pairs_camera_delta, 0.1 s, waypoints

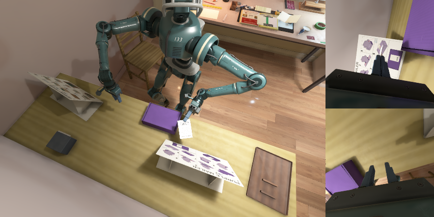R -307 -61 996, 8 59 80, -82 -42 39, 30. L 139 72 906, -58 79 -21, 11 33 94, 0. Base. Camera 1007, -2 -45 -89

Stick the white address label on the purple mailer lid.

R: position x=+0 y=-1 z=+0 rotation rx=+0.1 ry=-0.2 rz=-0.1 | L: position x=+0 y=+0 z=+0 rotation rx=-0.1 ry=+0.0 rz=-0.1 | base forward=-37 left=+34 turn_left=+9.9
